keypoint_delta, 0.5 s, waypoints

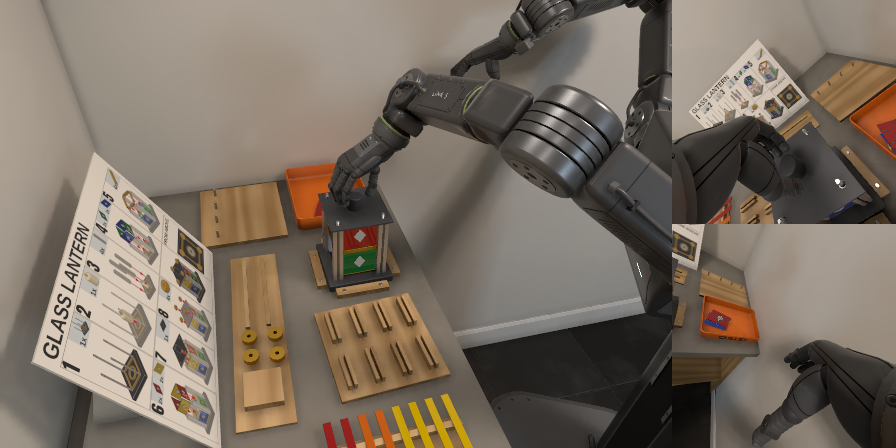R 283 445 961, 0 100 0, -85 0 53, 81, tips 13 -10 103, 18 89 104, 3 90 105, -11 90 102, -24 88 86. L 30 519 714, -1 100 1, 96 1 27, 38, tips 12 -14 104, 18 -64 105, 3 -65 105, -11 -65 102, -23 -67 92. Base. Camera 695, -1 64 77, 100 1 0

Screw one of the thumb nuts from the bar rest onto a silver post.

R500500500 L500479500504500501495500499t500500500m500500500r500500500l500500500 B500500500
